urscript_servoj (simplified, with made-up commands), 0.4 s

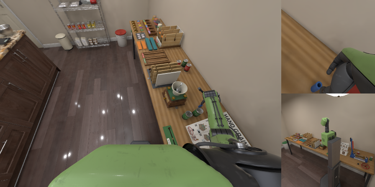R joints 14 35 64 -65 68, 475 -545 84, 0 0 -100, 29 -96 0, 20, tips 15 22 124, 15 71 125, 6 43 74, -10 40 66. Torso joints 921. Base. Head 0 58. Camera 119 0 802, 53 0 -85, 0 -100 0
servoj([0.2428, 0.6098, 1.1196, -1.1415, 1.1903])
rq_move(201)
set_thumb([0.015, 0.022, 0.124])
set_index([0.015, 0.071, 0.125])
set_middle([0.006, 0.043, 0.074])
set_ring([-0.010, 0.040, 0.066])
set_torso([0.921])
set_base([0.000, 0.000, 0.0000])
set_head([0.0003, 1.0110])

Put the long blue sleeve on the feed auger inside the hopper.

servoj([0.2384, 0.5964, 1.0624, -1.0475, 1.1439])
set_index([0.015, 0.072, 0.125])
set_base([0.000, 0.000, 0.0001])
